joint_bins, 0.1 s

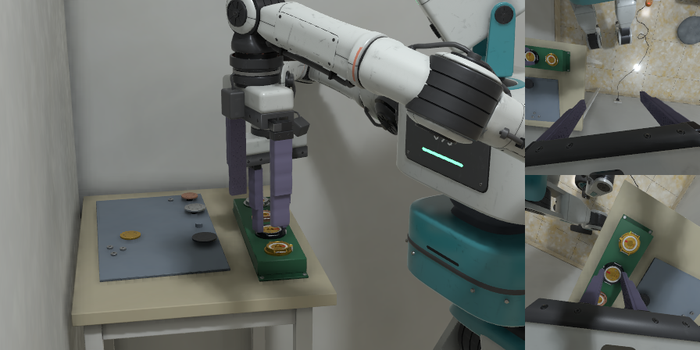R joints -35 97 46 139 -78 93 -40, 282 -316 852, 0 0 -100, 100 6 0, 38. L joints 117 6 -88 73 -65 102 -109, 440 -16 1013, 0 0 -100, 0 100 0, 128. Torso joints 234. Base. Camera 902 1015 1414, -39 -87 -31, -91 42 -1

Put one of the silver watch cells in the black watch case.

130 129 129 126 131 130 127 93 128 128 128 128 128 128 128 255 128 128 128 128
